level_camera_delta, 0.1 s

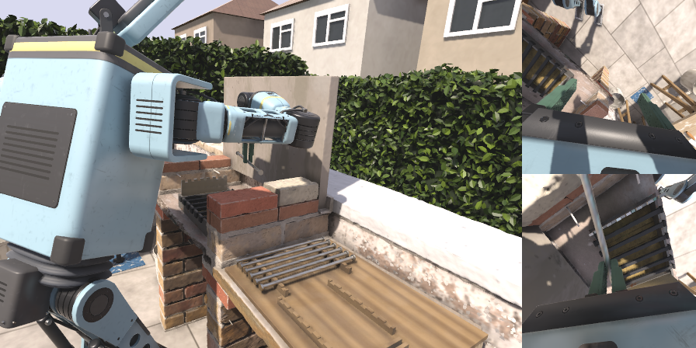R -37 257 1145, 0 100 -1, -96 0 -30, 9. L -563 105 1220, 0 100 0, -91 0 41, 110. Base. Camera 506, 1 26 97, 100 -5 0

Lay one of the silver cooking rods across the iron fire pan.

R476524554501482501491 L500501500500500500500
